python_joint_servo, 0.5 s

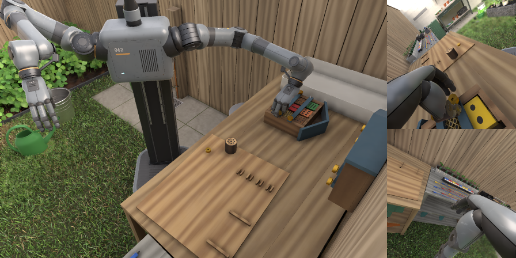R joints 51 126 -34 143 109 -46 28, 451 -260 354, 0 1 -100, 94 34 0, 96, tips 17 -13 122, 29 106 123, 6 107 125, -18 107 121. L joints -49 57 49 94 110 -86 -82, 207 624 101, -1 -1 -100, -69 73 -1, 31, tips 17 -22 123, 26 -69 124, 6 -70 125, -13 -41 60. Torso joints 662. Base. Camera 1196 233 946, -73 -1 -68, 3 100 -5
right.servo_j([0.892, 2.195, -0.590, 2.499, 1.894, -0.805, 0.491])
right.gripper.move(0.096)
right.move_thumb(0.017, -0.013, 0.122)
right.move_index(0.029, 0.106, 0.123)
right.move_middle(0.006, 0.107, 0.125)
right.move_ring(-0.018, 0.107, 0.121)
left.servo_j([-0.856, 0.991, 0.848, 1.632, 1.918, -1.493, -1.425])
left.gripper.move(0.031)
left.move_thumb(0.017, -0.022, 0.123)
left.move_index(0.026, -0.069, 0.124)
left.move_middle(0.006, -0.070, 0.125)
left.move_ring(-0.013, -0.041, 0.060)
torso.move(0.662)
base.move(0.000, 0.000, 0.000)

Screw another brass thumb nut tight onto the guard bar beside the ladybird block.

right.servo_j([0.890, 2.195, -0.591, 2.499, 1.890, -0.803, 0.492])
left.servo_j([-0.847, 0.551, 0.903, 2.074, 1.248, -1.146, -0.364])
left.gripper.move(0.033)
left.move_index(0.026, -0.071, 0.124)
left.move_middle(0.006, -0.072, 0.125)
left.move_ring(-0.013, -0.040, 0.066)
